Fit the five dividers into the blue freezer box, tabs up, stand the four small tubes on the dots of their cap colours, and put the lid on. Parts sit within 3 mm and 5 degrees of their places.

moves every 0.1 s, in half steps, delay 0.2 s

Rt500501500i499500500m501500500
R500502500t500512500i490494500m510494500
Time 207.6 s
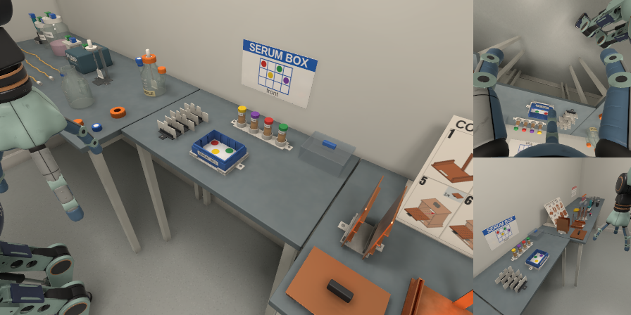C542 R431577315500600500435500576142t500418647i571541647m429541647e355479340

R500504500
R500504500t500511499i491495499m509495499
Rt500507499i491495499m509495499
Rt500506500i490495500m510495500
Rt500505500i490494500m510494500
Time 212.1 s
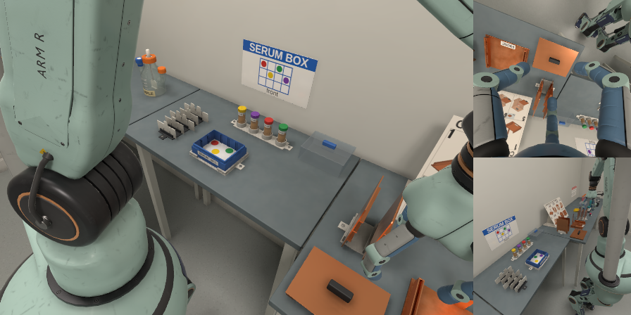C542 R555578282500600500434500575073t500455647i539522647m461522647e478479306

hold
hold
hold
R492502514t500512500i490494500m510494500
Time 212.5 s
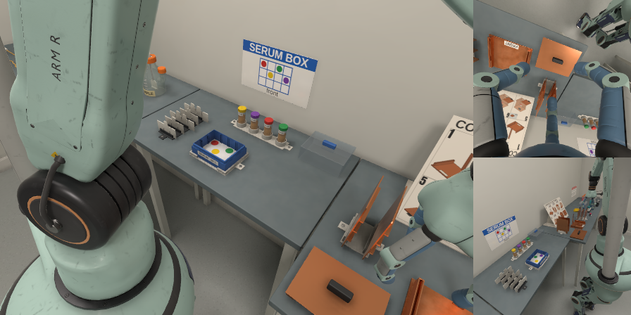C542 R557578281500600500434500575073t500455647i539522647m461522647e481479305

R480504533500502500500
R464506560500504500500t500512500i489494500m511494500
R450510584500506500500t500512500i489494500m511494500
R439510601500506500500t500512500i489494500m511494500
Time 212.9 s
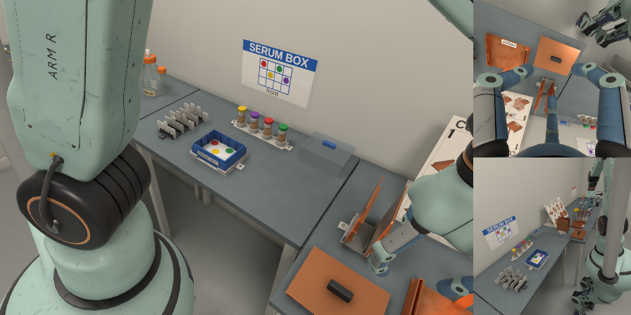C542 R554579286500600500435500576055t500465647i531518647m469518647e476478308

R434512607502506501500t500512500i489493500m511493500
R431512611502506501500t500512500i489493500m511493500
R433512612502506501500t500509497i489493495m511493495
R432512613502506501500t500504499i495498499m505497499
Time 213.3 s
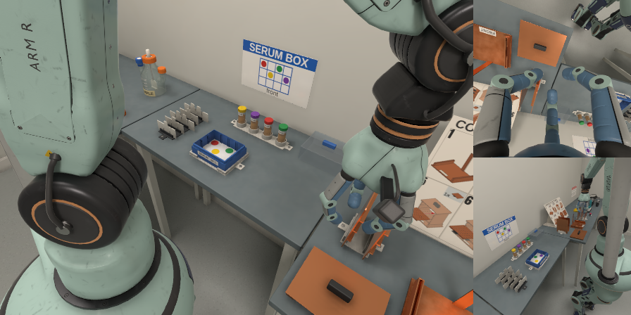C542 R541581309500600499439501579028t500479647i519511647m481511647e463476311

R432512613502506501500t500509496i488493494m512493494
R432512613502506501500t500517491i479488486m521488486
R432512613502508501500t500502499i496498498m504498498
R433514612503508502500t500494503i507504504m493504504
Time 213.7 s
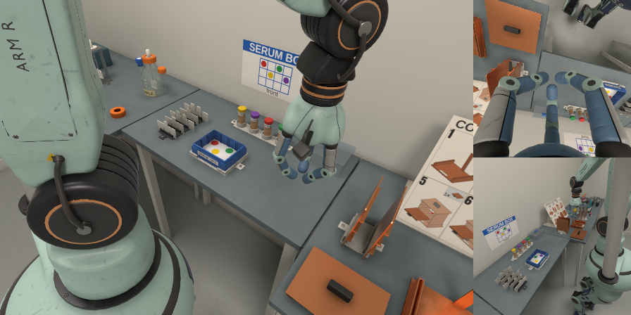C542 R528583330501600499442501581010t500486645i511506645m489506645e456475310

R435514613503506502500t500494504
R435516613503506502500
R435518613502506501500
R435520613502506501500
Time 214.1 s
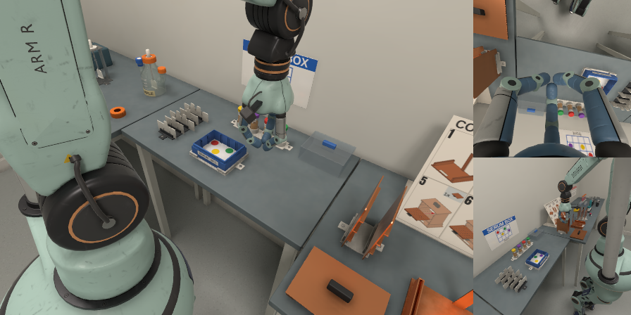C542 R511587358501600499447501585011t500486646i511506646m488506646e459475310

R435522613503506502500
R434526614503508502500
R434528614502508501500
R434530614502506501500
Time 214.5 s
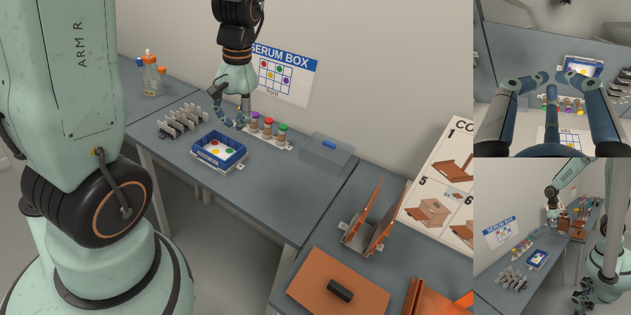C542 R497591383501600499451501587013t500486647i513507646m487507646e466478322

R436532611503506502500
R434536610502506501500
R434538610502506501500
R436540611502506501500
